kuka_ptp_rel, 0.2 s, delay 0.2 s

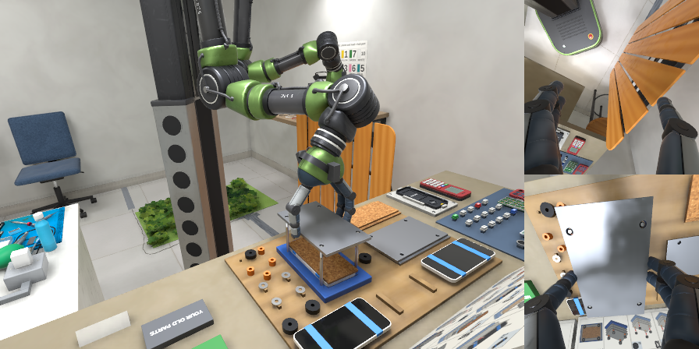R joints 29 -1 95 -38 -106 -75, 352 -446 113, 0 0 -100, 78 63 0, 95, tips 0 -57 146, 12 55 147, -12 55 147. L joints -6 -17 125 -38 -93 -114, 372 260 210, 1 0 -100, 38 92 0, 126, tips 0 75 145, 12 -74 147, -12 -74 147. Torso joints 840. Base. Camera 377 -976 429, -23 90 -37, 97 22 -7

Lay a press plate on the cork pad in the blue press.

R: PTP_REL {A1 -0.01, A2 0.67, A3 -4.49, A4 0.49, A5 3.01, A6 2.38}
R: GRIP(79.7)
